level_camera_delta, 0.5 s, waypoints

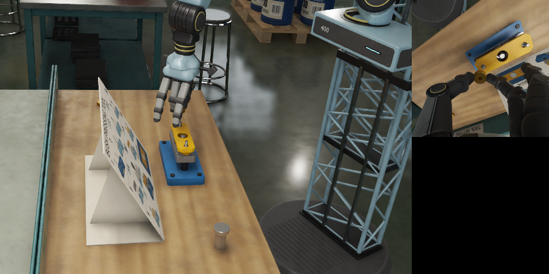R -9 759 1537, 0 100 0, -37 0 -93, 23, tips 0 -25 175, 30 95 176, 0 22 178, -30 95 176. Camera 928, 4 49 87, 100 -9 0

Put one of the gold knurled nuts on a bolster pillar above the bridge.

R505516491499497500486t500513496i500500500m500480493r500500500
